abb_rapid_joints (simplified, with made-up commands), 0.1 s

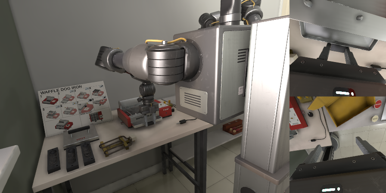R joints -39 137 52 117 -75 31 156, 450 -337 313, 0 0 -100, 0 -100 0, 110. L joints 95 12 -119 106 -62 -2 -2, 462 105 32, 0 0 -100, -7 -100 0, 43. Torso joints 724. Base. Camera -311 540 452, 85 -45 -27, -49 -87 -9
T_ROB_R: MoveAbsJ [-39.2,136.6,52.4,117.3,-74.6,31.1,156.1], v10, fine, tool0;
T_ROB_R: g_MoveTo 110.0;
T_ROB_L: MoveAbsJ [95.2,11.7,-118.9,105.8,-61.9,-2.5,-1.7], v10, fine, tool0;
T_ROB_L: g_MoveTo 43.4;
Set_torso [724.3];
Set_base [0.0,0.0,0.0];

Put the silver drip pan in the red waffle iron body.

T_ROB_R: MoveAbsJ [-39.2,136.5,52.4,117.4,-74.6,31.1,156.2], v10, fine, tool0;
T_ROB_L: MoveAbsJ [95.1,11.0,-119.1,100.1,-61.6,-0.6,-6.0], v300, fine, tool0;
T_ROB_L: g_MoveTo 33.4;
